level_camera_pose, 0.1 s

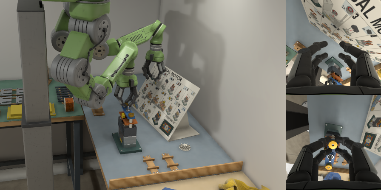R -33 711 1456, -1 100 1, 88 0 47, 9, tips 19 -13 146, 18 12 146, -18 12 146, -18 -12 146. L 98 663 1688, 0 100 0, 90 0 -45, 30, tips 19 23 147, 18 -23 147, -18 -23 147, -18 23 147. Base. Camera 1703, 3 42 91, 100 -7 0
R492678614499600501588500547009t500500500i500500500m500500500r500500500 L525666672500600500590500455030t500500500i500500500m500500500r500500500 B500500500

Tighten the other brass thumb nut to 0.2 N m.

R492678614499600500557500582016t500498501i500504501m500503501r500495501
